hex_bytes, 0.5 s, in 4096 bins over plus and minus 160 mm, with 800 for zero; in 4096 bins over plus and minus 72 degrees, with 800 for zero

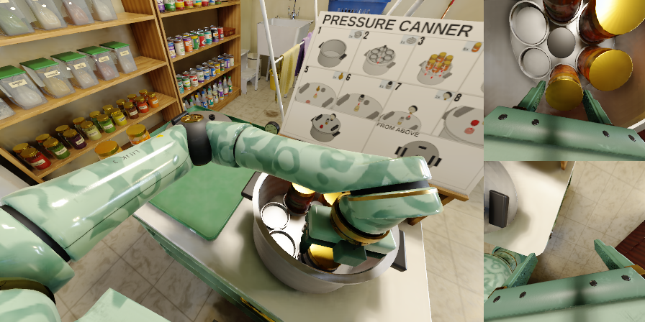R 435 273 30, -1 100 1, 100 1 8, 110. L 162 376 119, 0 100 0, 97 0 -23, 70. Base. Head 21 46. Camera 473, 0 72 70, 100 0 0

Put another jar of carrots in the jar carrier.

80080080080080080000080E7EC4808008008005C4800800800800800
